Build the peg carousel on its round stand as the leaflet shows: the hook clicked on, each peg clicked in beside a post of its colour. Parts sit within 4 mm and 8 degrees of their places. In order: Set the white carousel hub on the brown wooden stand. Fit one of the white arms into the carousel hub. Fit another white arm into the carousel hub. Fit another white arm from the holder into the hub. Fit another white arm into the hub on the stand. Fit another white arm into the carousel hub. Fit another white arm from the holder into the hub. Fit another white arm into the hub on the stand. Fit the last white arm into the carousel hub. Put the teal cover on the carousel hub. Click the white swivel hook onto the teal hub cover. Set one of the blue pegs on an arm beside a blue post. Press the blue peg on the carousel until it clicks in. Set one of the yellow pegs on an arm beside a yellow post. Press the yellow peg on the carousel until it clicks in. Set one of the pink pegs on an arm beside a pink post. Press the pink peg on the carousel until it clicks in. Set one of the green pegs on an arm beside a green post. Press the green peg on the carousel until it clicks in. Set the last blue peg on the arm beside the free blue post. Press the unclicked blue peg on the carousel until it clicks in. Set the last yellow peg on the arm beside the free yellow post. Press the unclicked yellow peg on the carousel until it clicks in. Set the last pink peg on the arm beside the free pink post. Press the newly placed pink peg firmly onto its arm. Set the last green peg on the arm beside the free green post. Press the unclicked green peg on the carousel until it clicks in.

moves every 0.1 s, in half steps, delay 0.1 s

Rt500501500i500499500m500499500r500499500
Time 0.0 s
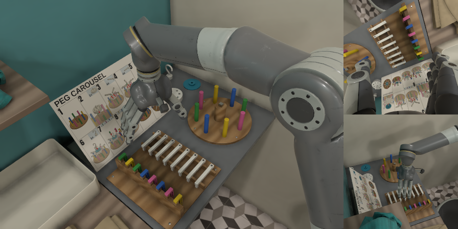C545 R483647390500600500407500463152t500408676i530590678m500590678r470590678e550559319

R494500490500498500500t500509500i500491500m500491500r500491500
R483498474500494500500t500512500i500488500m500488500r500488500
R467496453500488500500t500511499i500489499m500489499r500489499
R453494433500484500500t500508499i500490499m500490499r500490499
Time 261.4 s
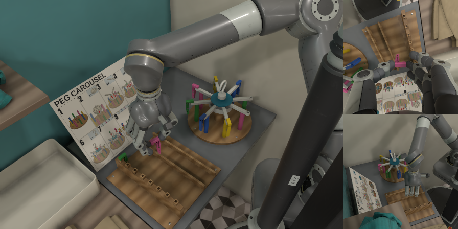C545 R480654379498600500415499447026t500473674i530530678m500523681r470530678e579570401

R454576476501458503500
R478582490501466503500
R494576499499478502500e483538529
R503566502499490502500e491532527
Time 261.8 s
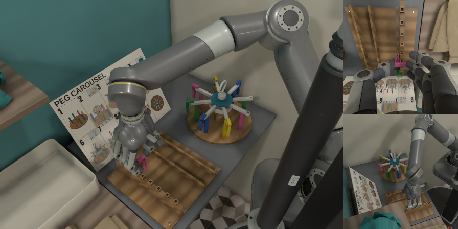C545 R471670374498600499433498425026t500473674i530530678m500523681r470530678e564579404

R503558502e492524521
R500550500
R500544500
R500526500
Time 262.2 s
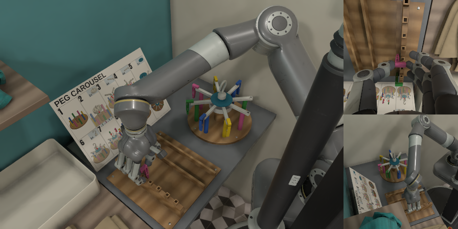C545 R471682374498600499435498424026t500473674i530530678m500523681r470530678e561585408

hold
hold
hold
hold
hold
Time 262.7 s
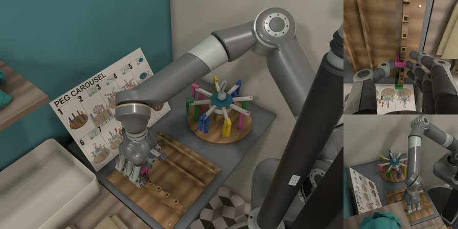C545 R471684374498600499435498424026t500473674i530530678m500523681r470530678e561586409

hold
R502502501
R502506501
R502508501499500502500
R502506501
R502504501
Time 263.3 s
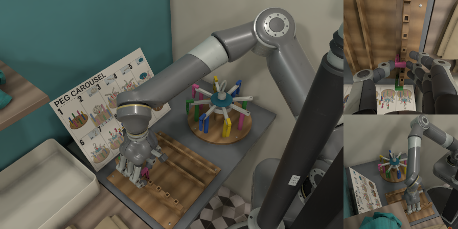C545 R471686374497600498435497424026t500473674i530530678m500523681r470530678e561586409

R501504498
R499506497
R500506500
R500504500
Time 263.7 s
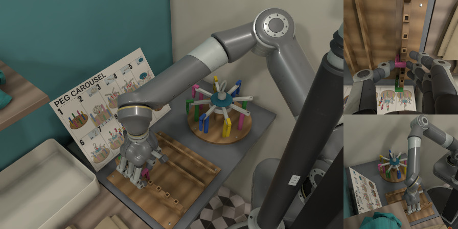C545 R471687374497600498435497424026t500473674i530530678m500523681r470530678e561587410

hold
hold
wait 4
Rt500493500m500504500
Rt500490500m500506500
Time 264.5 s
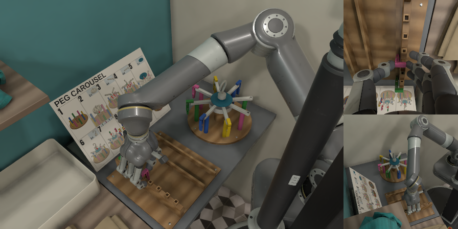C545 R471687374497600498435497424027t500473674i530530678m500523681r470530678e561587410

Rt500490500m500506500
Rt500496501m500503499
Rt500500501m500502499
hold
Rt500501501m500501499
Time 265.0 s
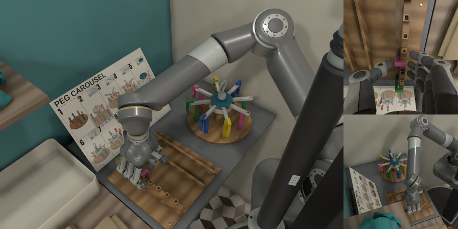C545 R471687374497600498435497424041t500464675i530530678m500529680r470530678e561587410

hold
Rm500500499
Rm500499498
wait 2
R500480500499498502500t500501500i500499500r500499500
R502462501495496504500t500506499i500496499m500498499r500497499
R503456502486494508500t500501500i500499500m500501500r500499500
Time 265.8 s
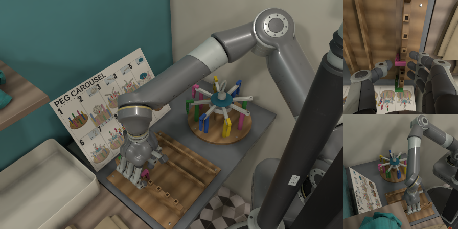C545 R471686374496600498436496423039t500465676i530530678m500528678r470529678e561586410

R503460502480494511500t500506499i500497499m500498500r500497499e550518538
R502476504485496510500t500500501i500502501m500502501r500502501e536518530
Ri500502500
hold
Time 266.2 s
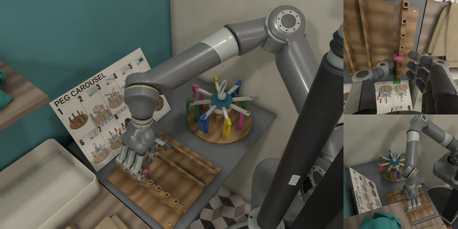C545 R472678374490599487439483422035t500469675i530527678m500527678r470527678e570588415

Rm500501500r500501500
hold
Re499478481
Re499456462
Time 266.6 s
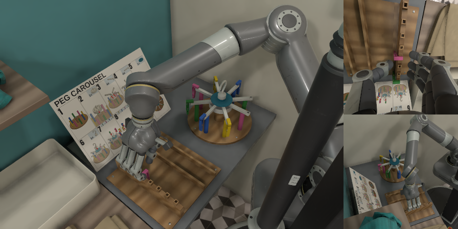C545 R472678374489599487440483422038t500468676i530529678m500529678r470530678e570588415

Re498450455
Re499454453
Re498456452
Re496460451
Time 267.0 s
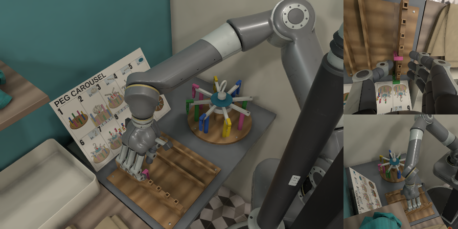C545 R472678374489599487440483422038t500468676i530530678m500529678r470530678e570578406

Re493462452
Re493466452
Re493470452
Re493472452
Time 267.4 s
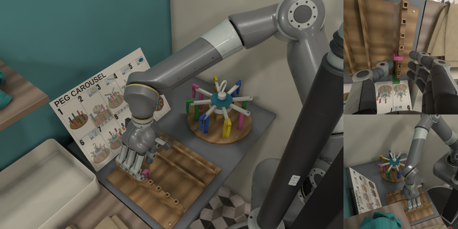C545 R472678374490599487440483422038t500468676i530530678m500529678r470530678e568570395

Re491474453
Re490478455
Re490482457
Re490484457
